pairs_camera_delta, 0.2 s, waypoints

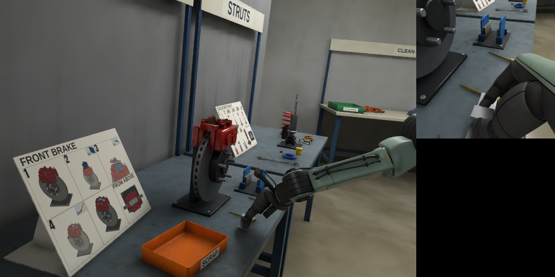R 129 248 1120, -61 70 38, 37 -18 91, 6, tips 20 38 148, 22 73 150, 8 54 76, -14 52 67. Base. Camera 1241, 9 -97 -22

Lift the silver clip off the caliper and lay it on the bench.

position x=-1 y=+20 z=+3 rotation rx=-0.3 ry=-0.1 rz=-0.2 grip=-6 thumb thumb_x=+2 thumb_y=+17 thumb_z=-5 index index_x=+2 index_y=-18 index_z=-6 middle middle_x=+0 middle_y=+0 middle_z=+0 ring ring_x=+0 ring_y=+0 ring_z=+0 | base forward=+0 left=+0 turn_left=+0.0
